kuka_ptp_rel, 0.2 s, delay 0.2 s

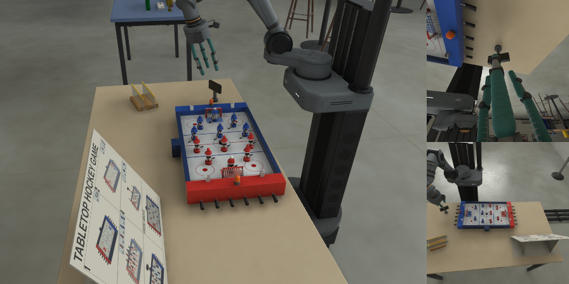R joints 34 -25 24 96 -31 91 -94, 465 -155 166, -30 -2 -96, 82 -52 -24, 57. Torso joints 709. Base. Camera 703 1269 739, -15 -82 -55, -98 17 1

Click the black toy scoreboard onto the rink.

PTP_REL {A1 4.56, A2 0.05, A3 -0.84, A4 7.53, A5 9.30, A6 -10.54, A7 -3.92}
GRIP(26.9)
